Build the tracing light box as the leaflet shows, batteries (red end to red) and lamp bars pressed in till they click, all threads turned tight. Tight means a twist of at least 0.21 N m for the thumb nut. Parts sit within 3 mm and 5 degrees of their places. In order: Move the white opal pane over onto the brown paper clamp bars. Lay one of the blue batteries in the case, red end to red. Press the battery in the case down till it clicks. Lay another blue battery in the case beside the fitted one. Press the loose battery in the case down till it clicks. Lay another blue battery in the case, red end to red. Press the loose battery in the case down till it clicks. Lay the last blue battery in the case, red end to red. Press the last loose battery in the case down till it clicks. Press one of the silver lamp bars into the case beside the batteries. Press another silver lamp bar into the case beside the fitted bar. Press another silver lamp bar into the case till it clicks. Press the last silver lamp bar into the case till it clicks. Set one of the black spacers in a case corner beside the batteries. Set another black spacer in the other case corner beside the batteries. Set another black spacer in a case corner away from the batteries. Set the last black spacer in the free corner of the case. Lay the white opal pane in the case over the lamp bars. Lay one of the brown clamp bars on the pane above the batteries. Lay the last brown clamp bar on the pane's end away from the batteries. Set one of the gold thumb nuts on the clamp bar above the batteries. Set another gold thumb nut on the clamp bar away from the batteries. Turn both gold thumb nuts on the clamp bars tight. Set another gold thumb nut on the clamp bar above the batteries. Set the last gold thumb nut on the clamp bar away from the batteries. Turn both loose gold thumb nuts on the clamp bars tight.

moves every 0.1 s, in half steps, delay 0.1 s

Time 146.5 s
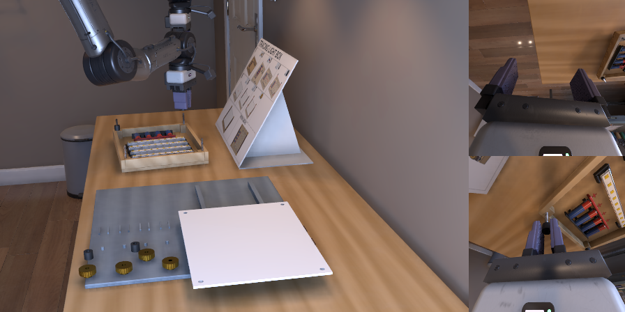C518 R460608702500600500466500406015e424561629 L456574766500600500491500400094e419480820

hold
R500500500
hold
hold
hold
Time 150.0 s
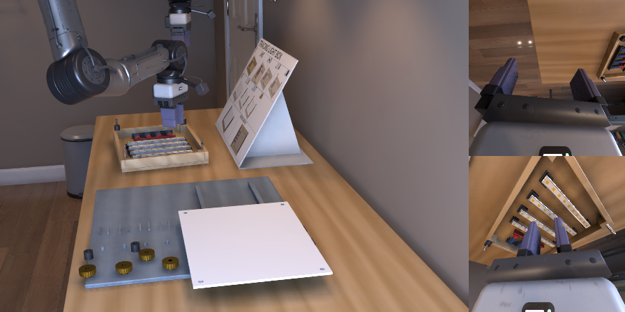C518 R457606648500600500462500407027e416559577 L456574766500600500491500400094e419480820

R497500387500502500500e469456410
R496502386500504500500e467450411
R497502384
R498500386
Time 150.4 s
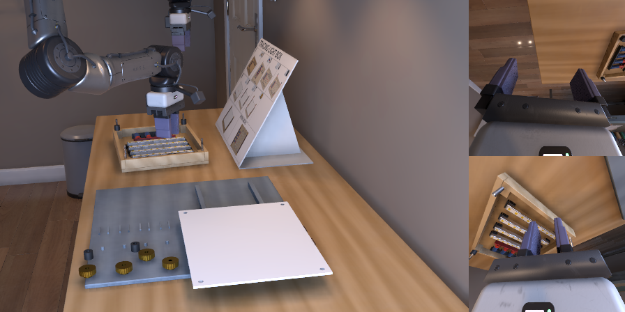C518 R456607620500600500460500408027e408547553 L456574766500600500491500400094e419480820

R497500387498502501500
R496500386
R497500384500502500500
R497500384500502500500
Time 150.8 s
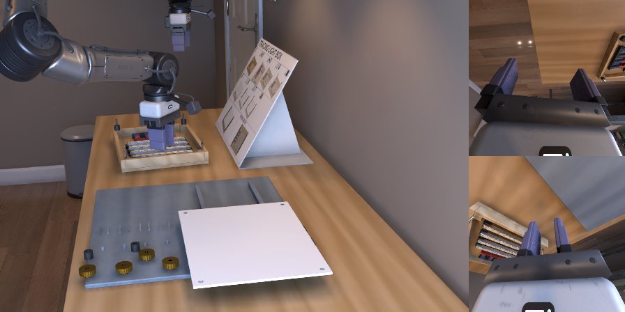C518 R455606596500600500459500409027e401533538 L456574766500600500491500400094e419480820

R497500384500504500500
R496500386e483428453
R496500386e488430459
R498500386499502498500
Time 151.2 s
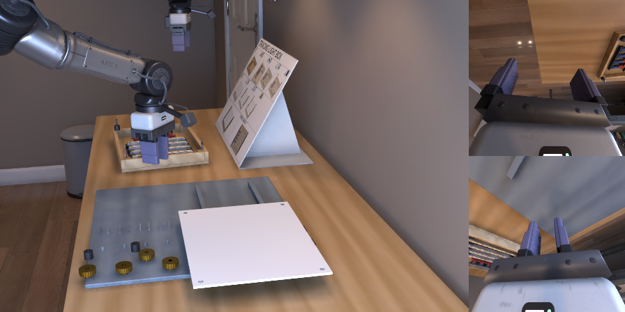C518 R454607572500600500457500410027e397518528 L456574766500600500491500400094e419479820

R498500386
R496500386500502500500
R496500386500502500500
R497500384500502500500
